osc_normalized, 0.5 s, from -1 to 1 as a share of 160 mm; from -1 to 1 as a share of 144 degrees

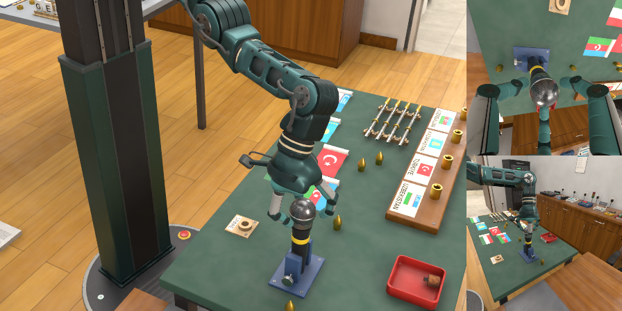R 617 -120 180, 6 28 -96, 19 94 29, 61, tips 0 -38 152, 34 19 153, -34 19 152. Camera 1041 -802 870, -54 61 -58, 75 66 -1

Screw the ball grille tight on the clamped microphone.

[0.010, 0.002, 0.003, 0.003, 0.003, 0.417, 0.18, 0.000, 0.000, 0.000, 0.000, 0.000, 0.000, 0.000, 0.000, 0.000]
